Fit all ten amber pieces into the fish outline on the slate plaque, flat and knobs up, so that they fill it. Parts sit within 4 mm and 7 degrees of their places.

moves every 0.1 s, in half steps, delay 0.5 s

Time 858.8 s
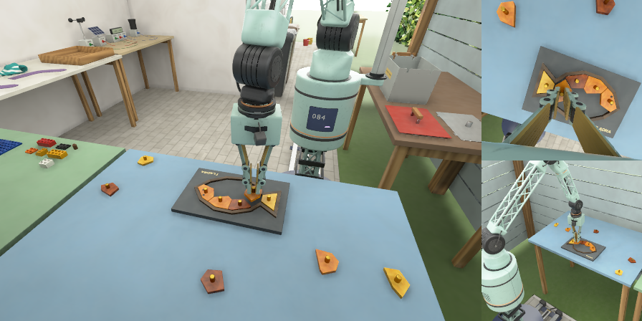C536 R511617385500600500400500507011e539427430

R499516502
R500516500
R500512500
R502508497
R503506495
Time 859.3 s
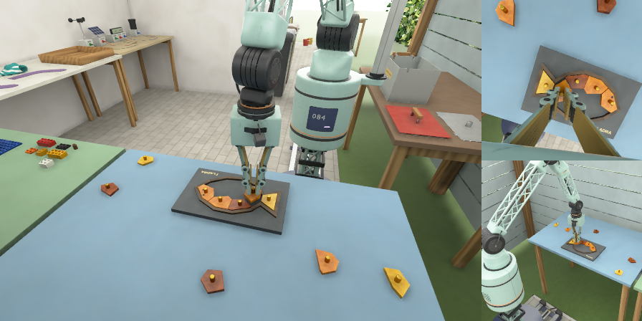C536 R511619386500600500400500506011e538428429

R503504495
R501502498500500500517
hold
hold
R500500500
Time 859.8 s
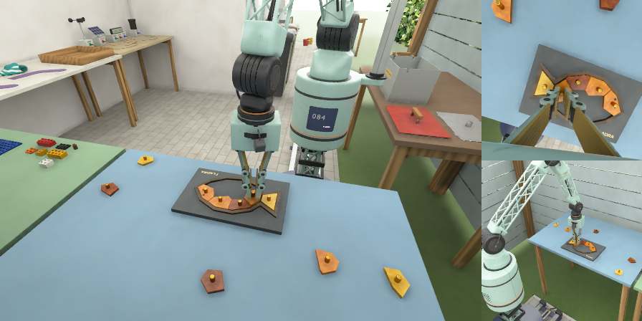C536 R511622385500600500400500506011e538430427

hold
R501496498
R501490498
R510476492
R521466483
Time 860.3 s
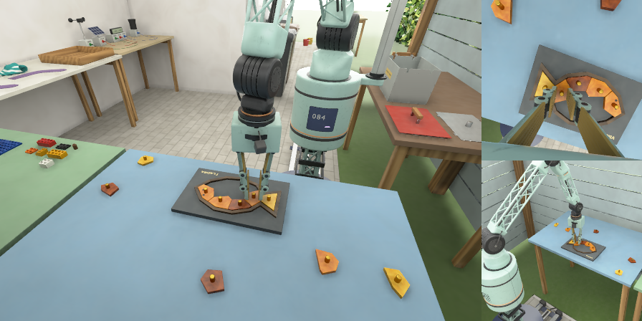C536 R512622385500600500400500506028e538430427

R545464463
R564474445
R580486431
R588494427
R591500426
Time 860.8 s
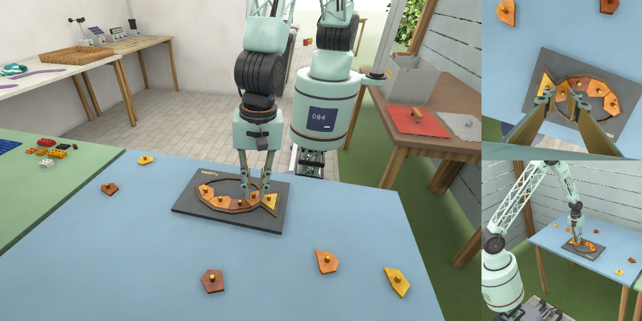C536 R514617383500600500400500506028e541427428

R591502426
R592502425
R592500425
R592500425
R591500424
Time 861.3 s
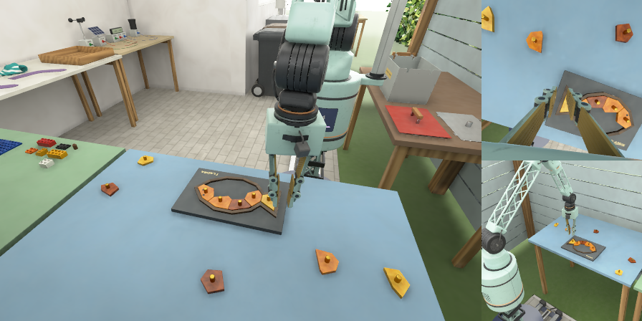C536 R535613365499600501400499506028e558427420

R591504424
R589506425
R589510425
R587516429
R576518438
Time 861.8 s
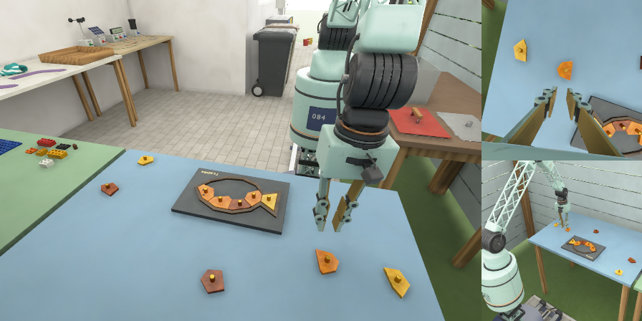C536 R561613344499600501400499506028e576432410

R557520452
R532514471
R513508487
R502502497
hold
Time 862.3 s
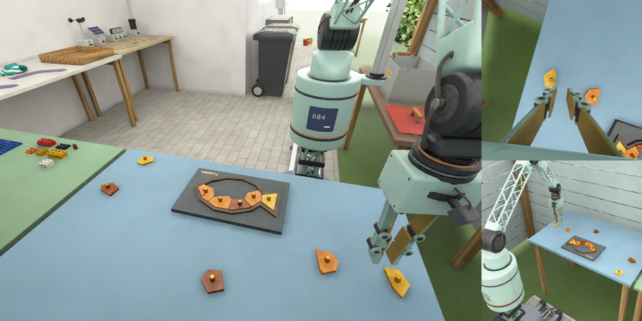C536 R584616325499600502400498506028e592442400

hold
hold
hold
hold
R500506500
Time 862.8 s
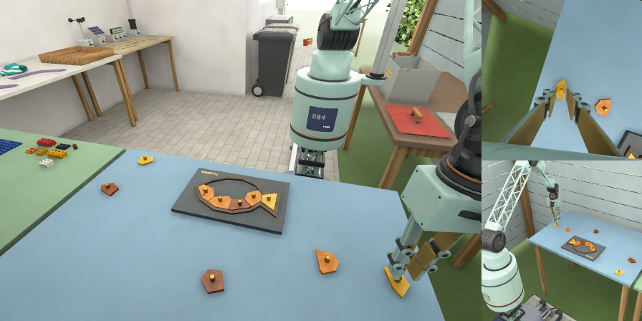C536 R589618321499600500400499506028e594445398

R502512501
R502520501
R502524501
R502524501
R501520503
R499514502
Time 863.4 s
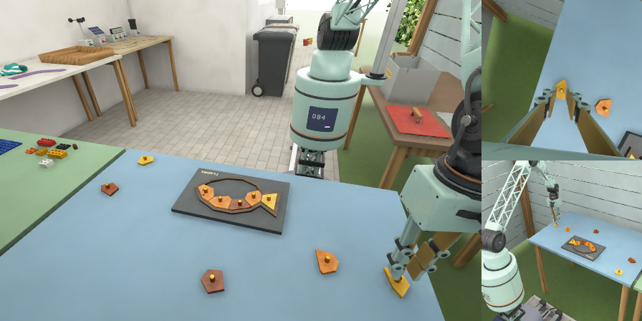C536 R589619321500600500400500506028e594445397

R500508500500500500480
hold
R500500500
hold
hold
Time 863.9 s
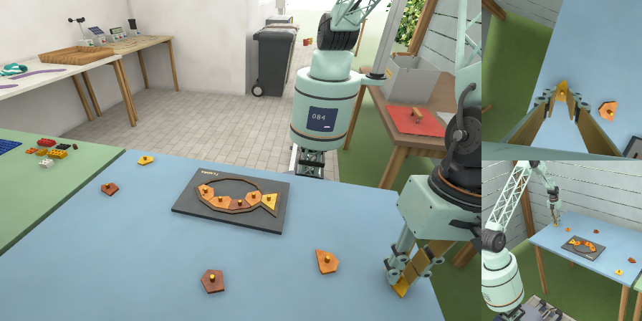C536 R589625322500600500400500506028e594449395

hold
R500500500500500500496
R497494501
R492482504500502500500
R477462516500508500500
R459446532500514500500
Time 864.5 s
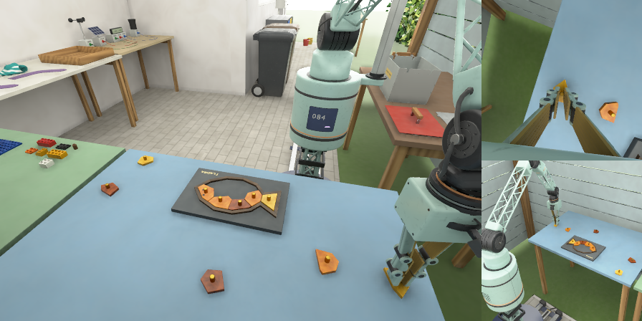C536 R589626322500600500400500506011e594449395

R434448552501522498500
R416460564501528498500
R405480569503530499500
R403492572504532501500
R403500572503532502500
R403500572503532502500
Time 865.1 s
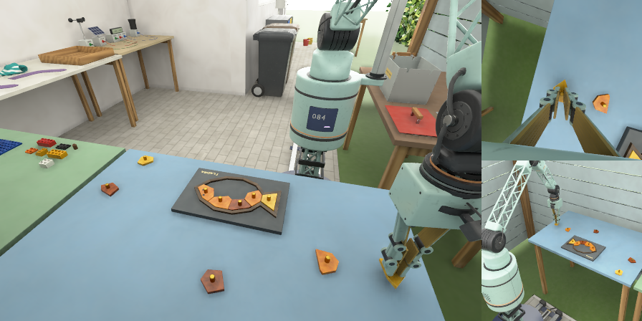C536 R582617327500600499401500514011e588439402

R403500572503532502500
R402502574503532502500
R402502574503532502500
R403500572503532502500
R402500569503532502500
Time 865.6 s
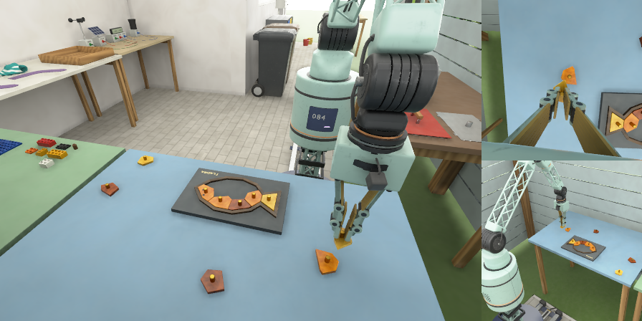C536 R554612348501600499411502545011e571430413

R403500572503532502500
R403502572503532502500
R403502572503532502500
R403502572503532502500
R402504574502532504500
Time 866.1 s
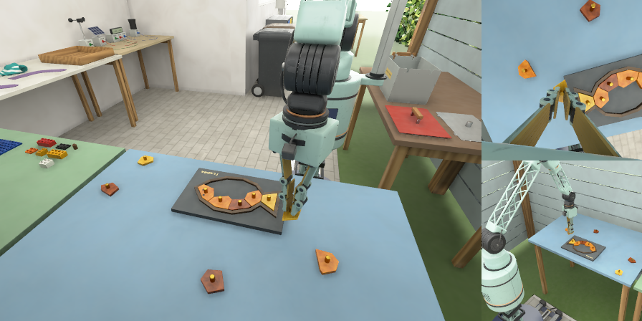C536 R530613366501600499426502568011e552426423

R403510572502532504500
R406514567502530504500
R421516555503524502500
R442516543503518502500
R466512525502512504500
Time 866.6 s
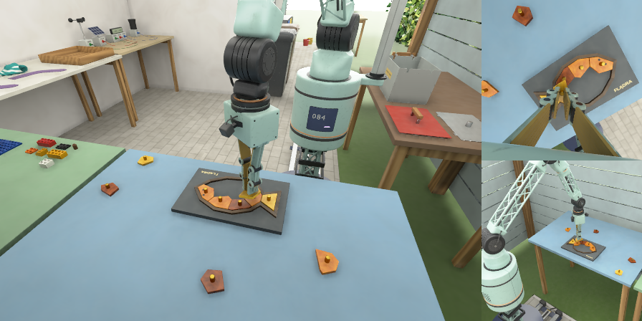C536 R501613388501600499453501588011e533425435

R483508510
hold
R500502500502500501500
hold
hold
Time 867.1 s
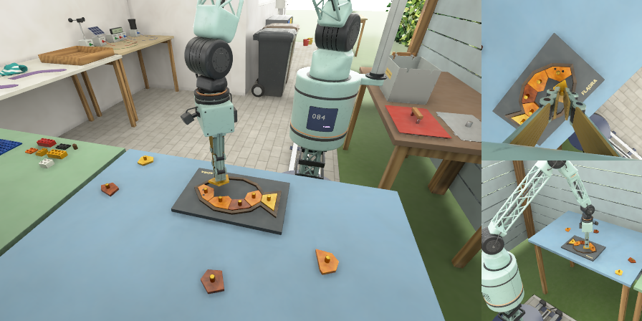C536 R483616401501600499472501596011e520428443

R500504500
R502508501
R502512501
R500516500
R500516500
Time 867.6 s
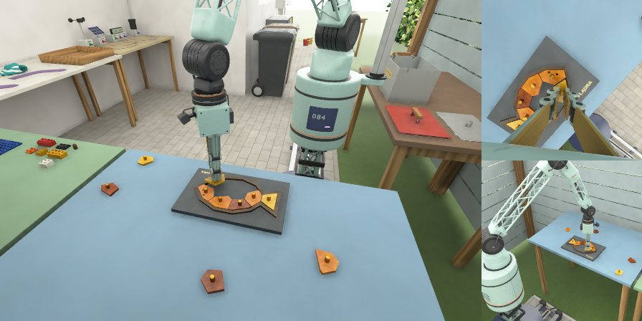C536 R482617402500600500473500596011e520429443

R500514500
R497508501
R494506501
R494504501
R497502501500500500517
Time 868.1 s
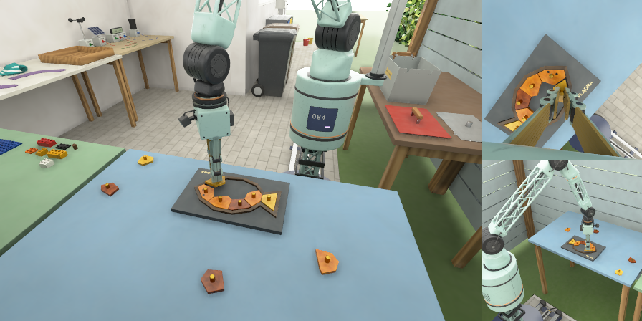C536 R482621402500600500473500596011e518431441

hold
hold
hold
hold
R497496501
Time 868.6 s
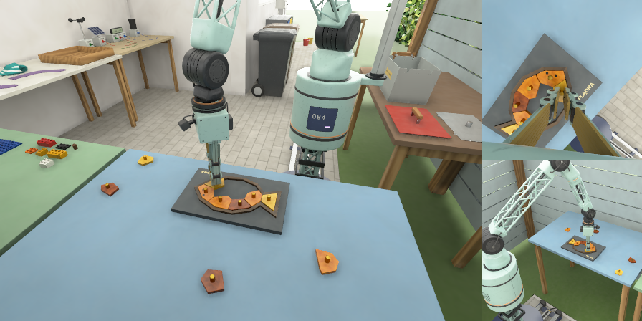C536 R481622402500600500473500596011e517432441

R490490500500504500500
R471476500500512500500
R450464500500518500500
R423466499500528500500
R400476497500538500500
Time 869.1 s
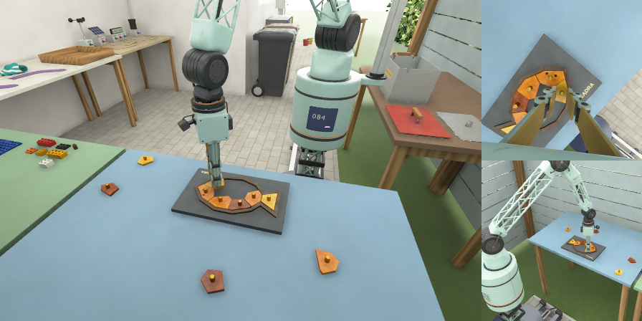C536 R481622402500600500473500596028e517432441

R387488498500542500500
R387496498499542502500
R386500497501542503500
R385502499501542503500
R384502496499542504500
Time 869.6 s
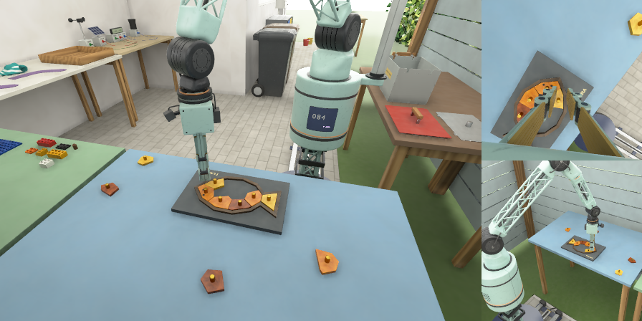C536 R464614402500600500495500600028e512432447

R386502497499544504500
R385504499499544504500
R385508499498542506500
R386512497498542506500
R390518495499540504500
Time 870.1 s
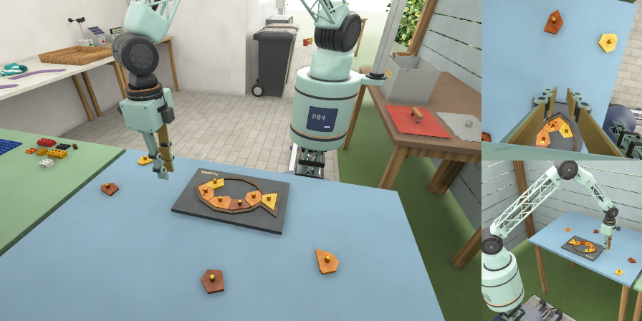C536 R433613401502600501535499594028e497444451

R407522498499534504500
R431520499498526506500
R460514499498516506500
R481508499498506506500
R494504498
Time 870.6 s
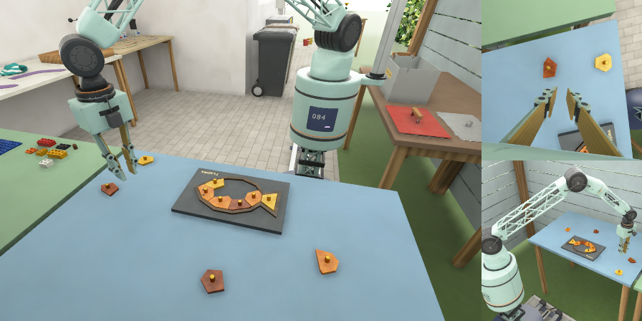C536 R402615401502600501569498572028e481463453

hold
hold
hold
R501506498
R499514497
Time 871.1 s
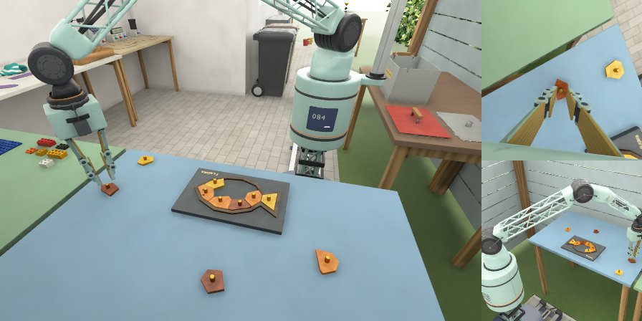C536 R392618401501600500578499562028e476471453

R499522497
R500524500
R500524500
R500522500
R500516500
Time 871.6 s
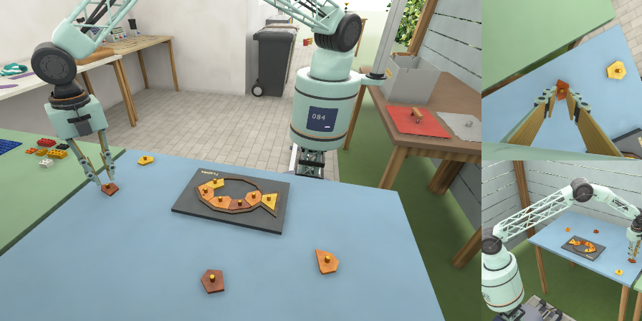C536 R392620400500600500578500563028e476472453

R500508500500500500480
hold
hold
R500500500
hold
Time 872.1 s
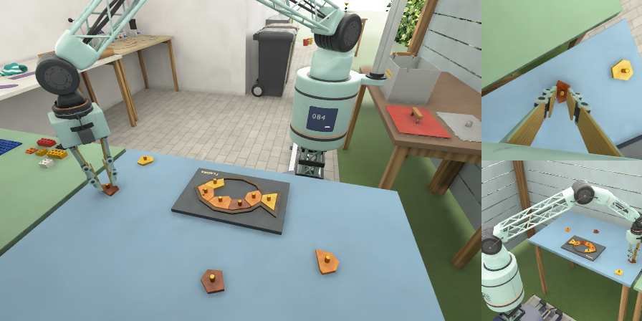C536 R392625400500600500578500563028e475475452

hold
R500498500500500500496
R503492499500498500504
R507484500500494500500
R524464500500482500500
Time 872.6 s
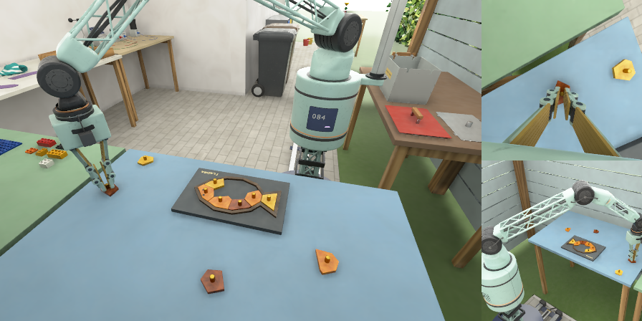C536 R392626400500600500578500563011e475476452

R547446498500466500500
R574442497500446500500
R592458497501432498500
R602480496502424497500
R603492498503422495500
R603500498503420495500
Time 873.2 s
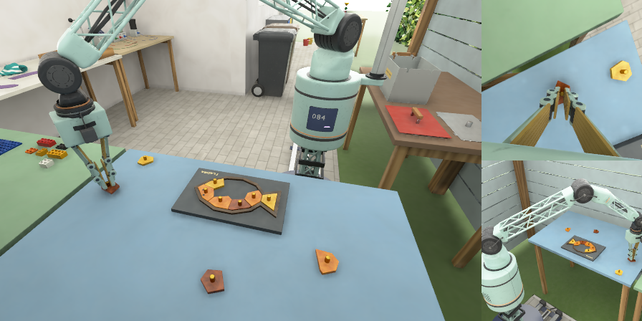C536 R397619400499600499568501573011e479466453

R606500497503420495500
R606498497502420497500
R604500496502422497500
R604500496503422495500
R603500498503420495500
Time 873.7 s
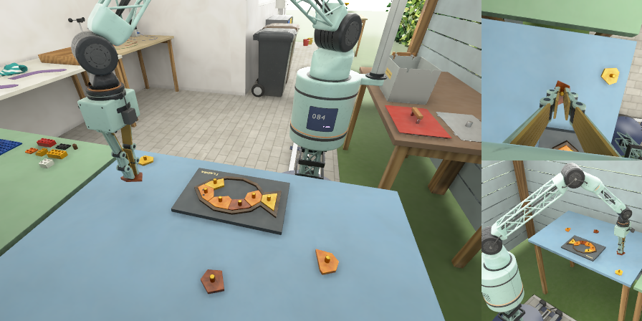C536 R424613399498600499503501600011e494446451

R603500498502420497500
R605500499502420497500
R604500496502422497500
R604500496501422496500
R603502498501422496500
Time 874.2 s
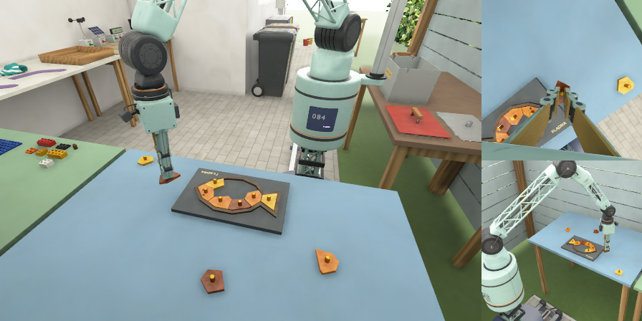C536 R450613398498600500439499579011e508435447

R603504498502422497500
R603510498502422497500
R599514497502424497500
R582514497501436496500
R563514497501452496500
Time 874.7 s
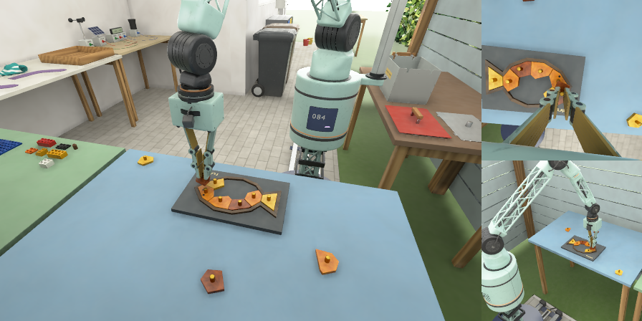C536 R482613398498600499400498508011e523426443

R536512498501472496500
R516508498501488496500
hold
R500500500
hold
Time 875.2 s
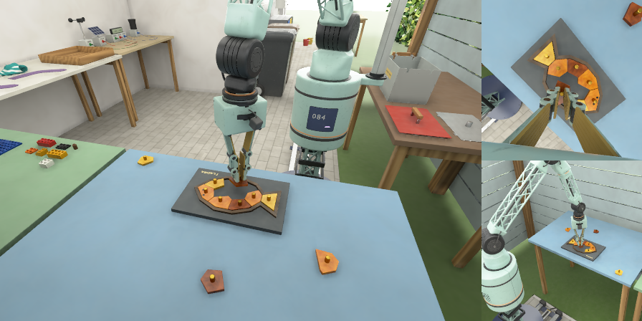C536 R506616397499600500416499446011e535424436

hold
R499504502
R499508502
R500514500
R502516501
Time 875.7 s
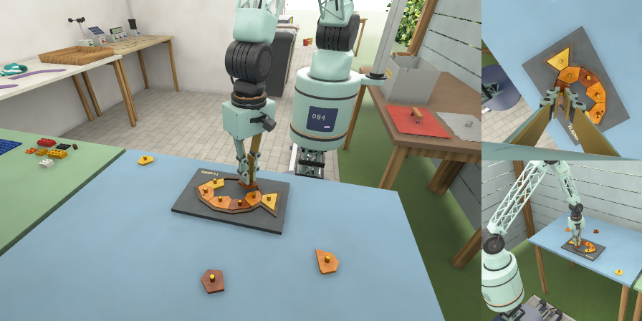C536 R508617397501600500419501442011e534424436

R500516500499500502500
R500512500
R504508501
R507506500
R506504499
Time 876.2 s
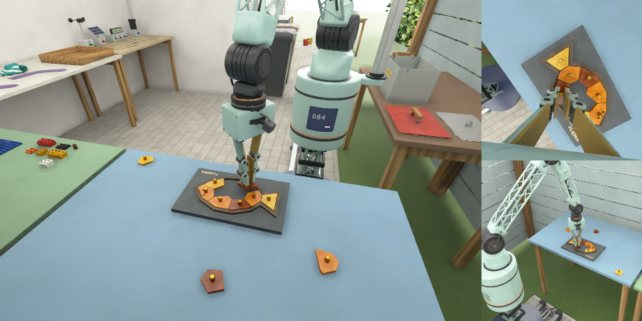C536 R508619397501600500419501442011e533426434

R503504499500500500517
hold
hold
hold
hold
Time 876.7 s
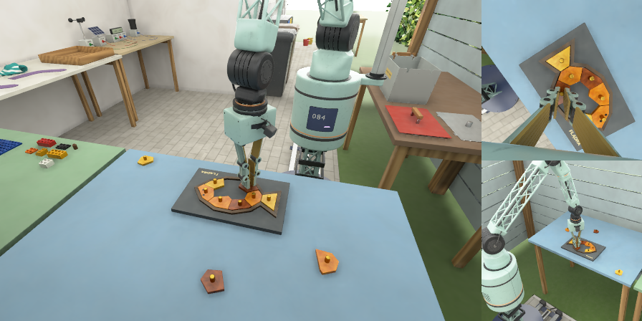C536 R509622397500600500419500442011e533427433

hold
hold
hold
hold
R501494498
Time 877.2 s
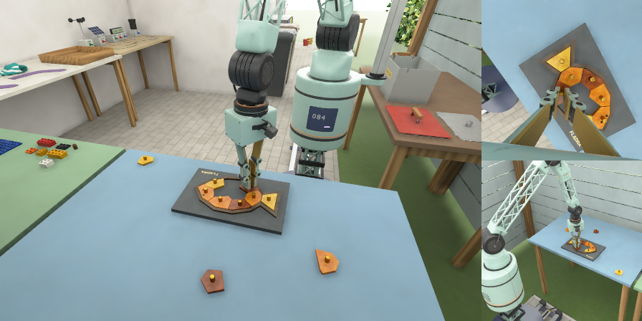C536 R509622397500600500419500442013e533428433

R504488493500502500500
R516476477500506500500
R529466457500510500500
R547466435500516500500
R559474417501522498500
R564486406501524498500
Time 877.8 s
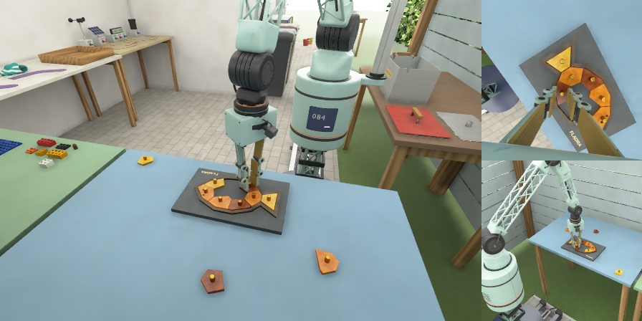C536 R509621397500600499418500442028e534427433

R565496404500524500500
R567500405498524499500
R568502403497524498500
R565504404497524498500
R567506405497524498500
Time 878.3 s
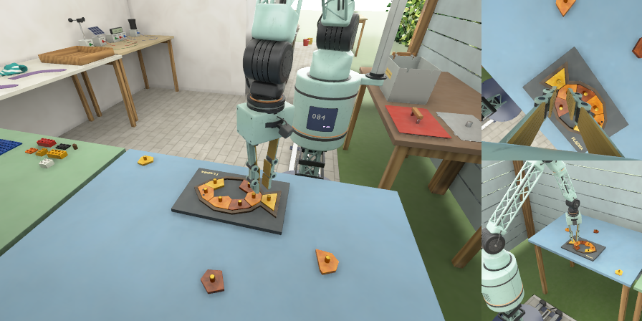C536 R522614378500600501410500457028e548425427

R566510407496524499500
R562516409496522499500
R552518424497518498500
R539518442497514498500
R524512465496508499500
